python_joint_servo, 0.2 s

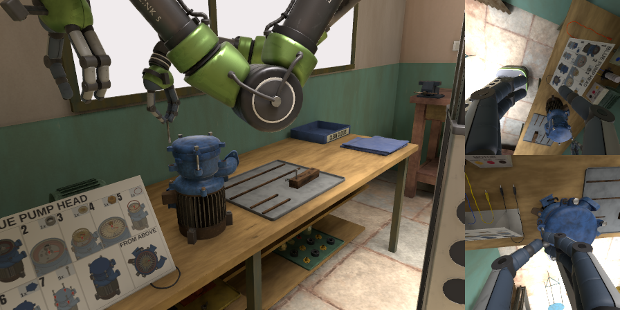R joints -26 43 61 26 -79 132, 661 101 399, -2 -8 -100, -27 -96 8, 0, tips 0 -8 145, 12 8 146, -12 10 146. L joints 43 25 117 30 -110 153, 474 510 537, 0 -1 -100, 100 -6 0, 50, tips 0 34 145, 12 -33 147, -12 -33 146. Torso joints 824. Base. Camera 5 854 592, 47 -83 -31, -87 -48 -4
right.servo_j([-0.445, 0.745, 1.061, 0.461, -1.386, 2.303])
right.gripper.move(0.000)
right.move_thumb(0.000, -0.008, 0.145)
right.move_index(0.012, 0.008, 0.146)
right.move_middle(-0.012, 0.010, 0.146)
left.servo_j([0.743, 0.442, 2.048, 0.521, -1.912, 2.662])
left.gripper.move(0.050)
left.move_thumb(0.000, 0.034, 0.145)
left.move_index(0.012, -0.033, 0.147)
left.move_middle(-0.012, -0.033, 0.146)
torso.move(0.824)
base.move(0.000, 0.000, 0.000)

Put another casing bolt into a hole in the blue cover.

right.servo_j([-0.442, 0.745, 1.051, 0.474, -1.377, 2.298])
right.move_thumb(0.000, 0.002, 0.141)
right.move_index(0.012, 0.000, 0.143)
right.move_middle(-0.012, 0.001, 0.142)
left.move_thumb(0.000, 0.035, 0.146)
